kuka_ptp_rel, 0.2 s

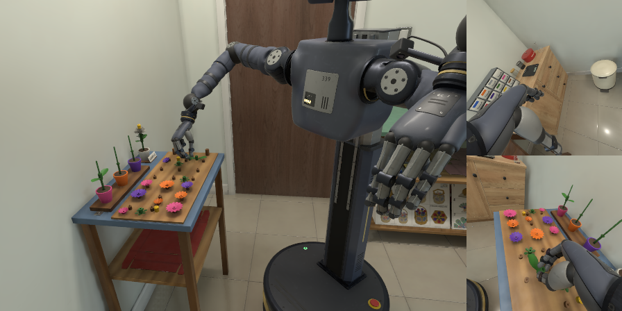R joints 40 97 -73 110 111 -25 -4, 394 -415 82, -13 34 -93, 99 10 -10, 4, tips 15 38 124, 23 57 125, 6 57 125, -10 41 57, -22 41 51. L joints 17 74 24 117 78 -100 20, 423 440 360, 0 0 -100, -100 0 0, 96, tips 15 12 123, 21 -106 124, 4 -106 125, -13 -107 122, -28 -104 102. Torso joints 675. Base. Camera 803 624 588, -46 -78 -43, -85 53 -5

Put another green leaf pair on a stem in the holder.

R: PTP_REL {A1 1.14, A2 -0.53, A3 7.92, A4 2.99, A5 -17.40, A6 -7.02, A7 22.83}
R: GRIP(0.0)
R: SET_ring({ring_x -0.3, ring_y 1.2, ring_z -0.7})
L: PTP_REL {A1 -0.11, A2 -0.16, A3 0.31, A4 0.05, A5 -0.04, A6 -0.19, A7 -0.09}
